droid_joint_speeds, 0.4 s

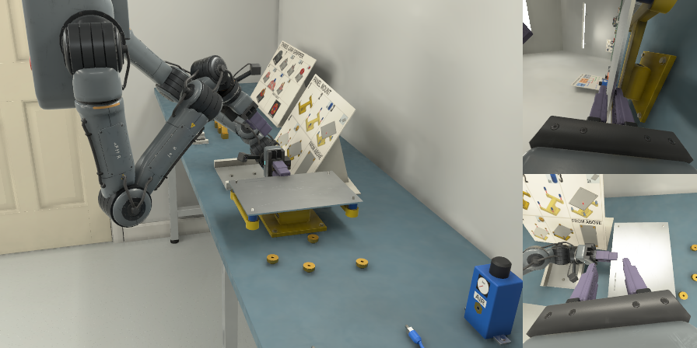R joints 1 0 -20 140 -27 -100 -148, 431 -85 252, 66 15 -74, 22 -97 0, 46. L joints 43 22 -73 64 -24 47 122, 506 -75 96, -1 -100 1, 1 -1 -100, 15. Torso joints 508. Base. Camera 51 -1374 708, 26 88 -40, 96 -28 2

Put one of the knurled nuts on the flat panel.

[0.00, 0.00, 0.00, 0.00, 0.00, 0.00, 0.00, 0.52, -0.29, 0.39, 0.38, 0.41, 0.00, -0.29, 0.22, 0.85, 0.000, 0.000, 0.000, 0.000]
